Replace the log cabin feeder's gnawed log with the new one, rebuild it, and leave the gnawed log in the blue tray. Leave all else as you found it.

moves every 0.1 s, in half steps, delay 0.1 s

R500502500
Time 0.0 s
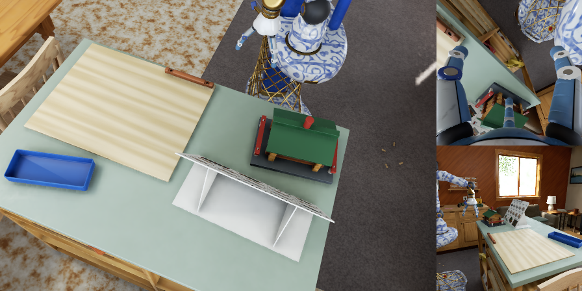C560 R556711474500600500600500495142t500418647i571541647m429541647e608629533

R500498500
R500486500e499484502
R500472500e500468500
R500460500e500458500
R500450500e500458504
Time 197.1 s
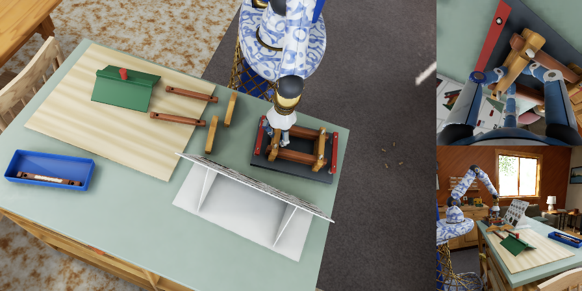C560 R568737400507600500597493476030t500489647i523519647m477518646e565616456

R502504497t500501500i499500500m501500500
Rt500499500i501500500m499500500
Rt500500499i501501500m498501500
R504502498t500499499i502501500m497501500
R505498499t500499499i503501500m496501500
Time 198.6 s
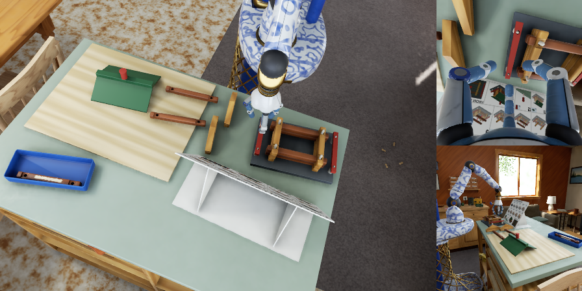C560 R550720404506600501581496442053t500466646i529517647m470518647e564610467

R419516520505536503500
R420520519502536504500
R418520518502538504500
R419522520502538504500
R420524519502538504500
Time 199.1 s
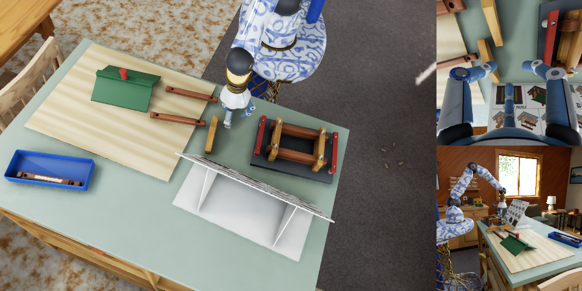C560 R528724409504600503556500417051t500467646i529517647m471517647e558612465

R420526519502538504500
R420528519502538504500e475520479
R420528519502536504500
R422530520502536504500
R422532520502538504500
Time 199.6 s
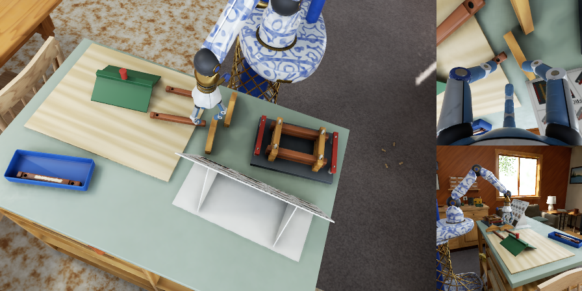C560 R506731415503600504525503403051t500467646i529517647m471517647e550618460

R423532518501538505500
R425534519500536504500
R432536518500534504500
R441534514501530503500
R465530508501518503500
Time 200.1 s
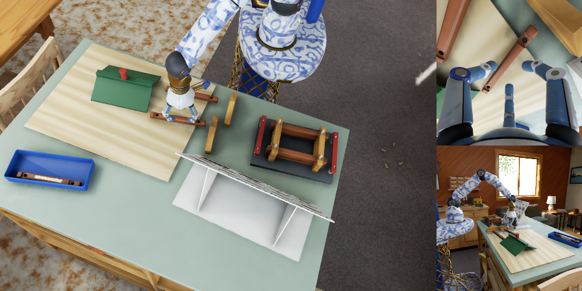C560 R487739420501600505491505401051t500467646i529517647m471517647e539627455

R488526505
R500516500
hold
hold
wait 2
R501514498500504500500
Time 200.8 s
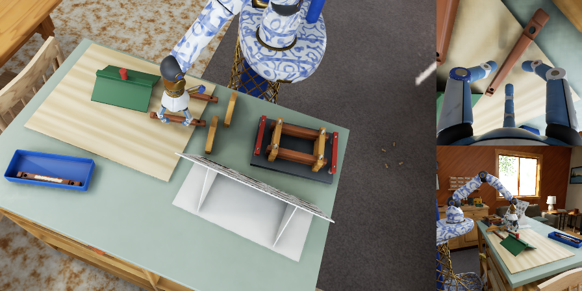C560 R484743420501600505486505401051t500467646i529517647m471517647e536630453

R501526498500506500500
R502528504
R502522508
R500512507
hold
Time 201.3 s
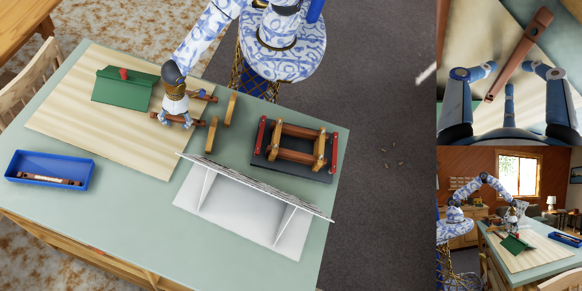C560 R484748421501600505483505402051t500467646i529517647m471517647e535633452

hold
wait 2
Rt500509500i494496500m506496500
Rt500508503
Rt500508503
Rt500510502
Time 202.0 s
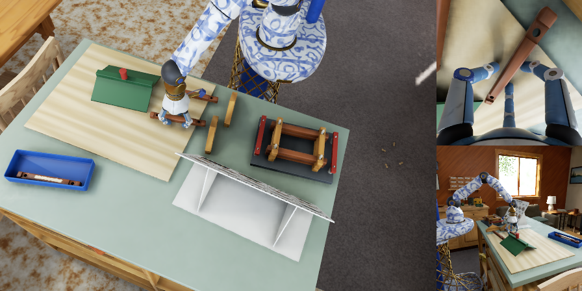C560 R484748421501600505483505402040t500473647i525515647m475514647e535633452

Rt500514499
Rt500514497
Rt500518495i500499500m501499500
Rt500520493i500497500m501497500
Rt500521490i501494499m502494499
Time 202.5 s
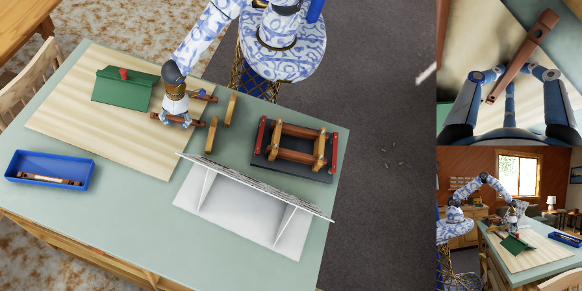C560 R484748421501600505483505402032t500485650i523516647m477516647e535633452

Rt500525485i500489498m502489498
Rt500525485i499485498m502484497
Rt500525484i497484497m504483496
R500500500
R500482500
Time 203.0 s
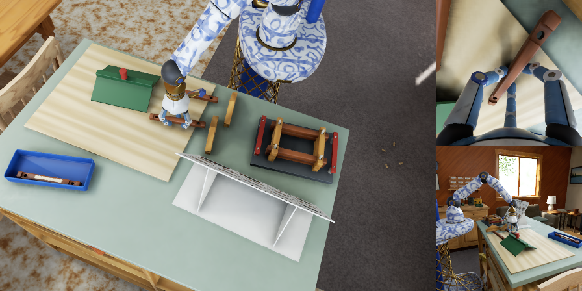C560 R484748421501600505483505402031t500489648i523519647m477519647e535633452

R503458499
R512432495
R526414492498502499500
R551416483
R575430474499502502500
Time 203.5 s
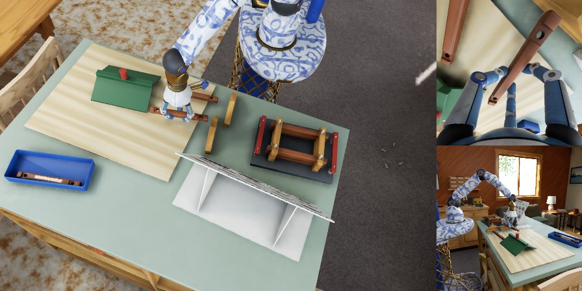C560 R487734420501600504483504402031t500489648i523519647m477519647e540625456

R589450466499502502500
R597464464498502499500
R602476464
R604482463498502499500
R604490463
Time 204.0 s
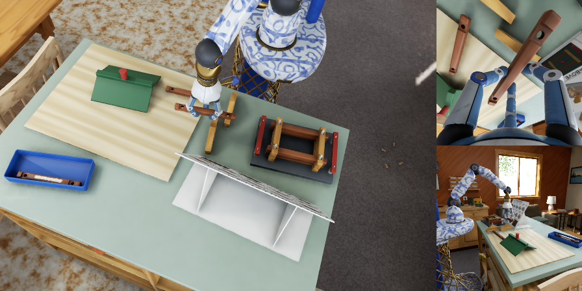C560 R510721411500600502481502402031t500489648i523519647m477519647e556614461

R604494463498502499500
R605498461498502499500
R605500461498502499500
R603504462
R604506463498502499500
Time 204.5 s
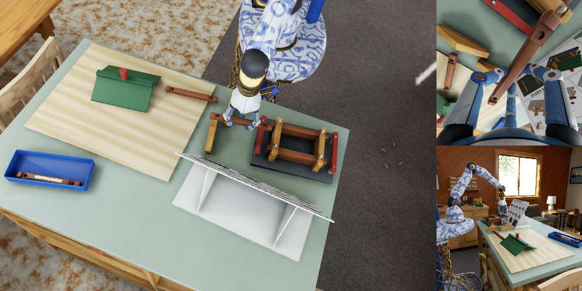C560 R538719401499600501479501402031t500489648i523519647m477519647e568612462

R605508461e545506489
R604510463497502498500
R604514463
R602516464497502501500
R596520465497502501500
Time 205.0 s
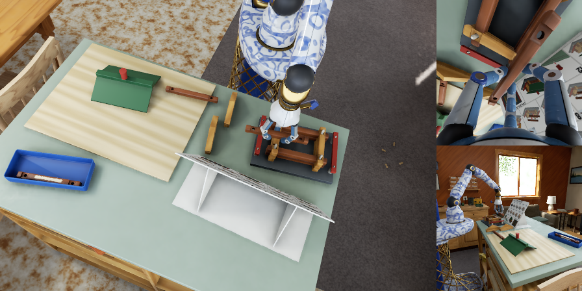C560 R566721390500600499477499403031t500489648i523519647m477519647e579614458

R582522469
R549524482
R517526494
R501516498
R497506501498500499500
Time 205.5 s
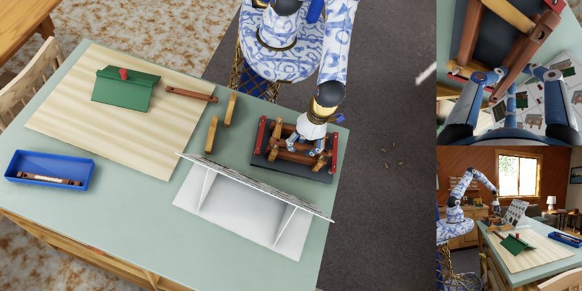C560 R583726384499600498477498403031t500489648i523519647m477519647e587618453

R499502502
hold
hold
R501508503497502498500
R500514504494504499500
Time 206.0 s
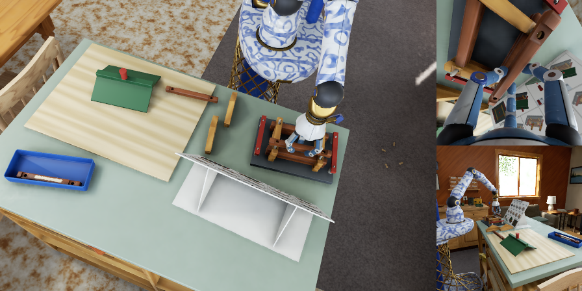C560 R583727384499600497477497403031t500489648i523519647m477519647e587618453

R501518503496502500500
R502520501
R502522497
R504522493
R503520495
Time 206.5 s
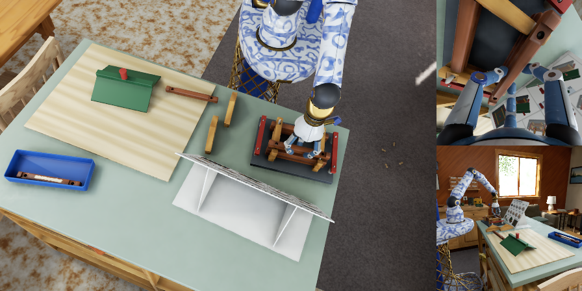C560 R584731384500600495475495403031t500489648i523519647m477519647e587619452

R501516498
R500512500
hold
hold
Rt500503499i500496500m500496500
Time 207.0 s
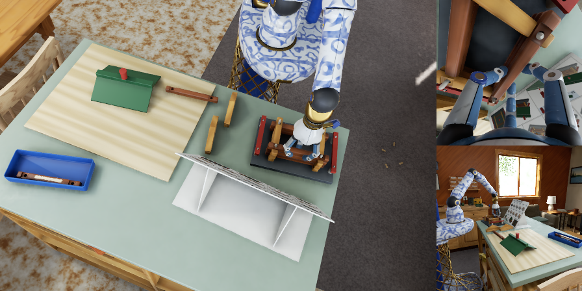C560 R584734384500600495475495403031t500489648i523518647m477519647e587620450

R499504497t500501500i500499500m500498500
Rt500500499i501500500m499500500
R499502497t500500499m499501500
Rt500500499i502501500m498501500
R499498497t500499499i503501500m497501500
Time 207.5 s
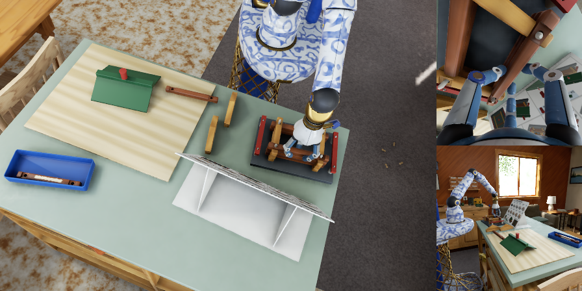C560 R584734384500600495475495403035t500485649i524519647m476520647e587621450

R499482495t500495499i506502500m495502500
R495464493t500484498i510502500m490502500
R485446503t500480497i510502499m490501499
R468442519t500486498i505500499m494499499
R443466543503500499500t500496500i501499499m499498499
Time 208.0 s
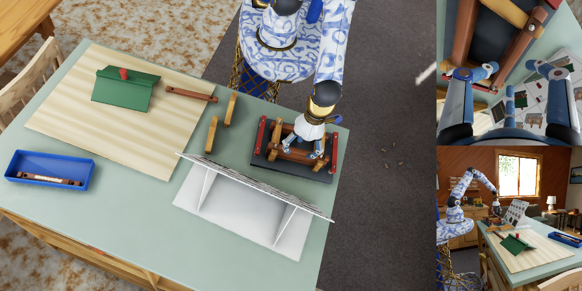C560 R581725384500600494475494403059t500467646i534521647m466521647e586618453

R420494558i498498500m502498500
R411510567504500500500t500502501i497497500m503498500
R410516568504500500500i496497500m504497500
R410520568504500500500i496497500m504497500
R409520566504500500500
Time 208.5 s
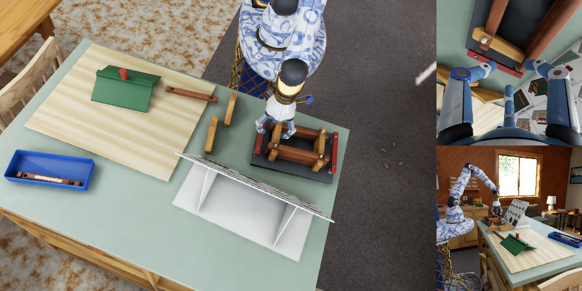C560 R560724400500600496475497403054t500467647i531518647m469518647e577611463

R410520564504500500500m502499500
R411520567504500500500i499499500
R411522567504498500500
R411522567504498500500
R409524566504500500500
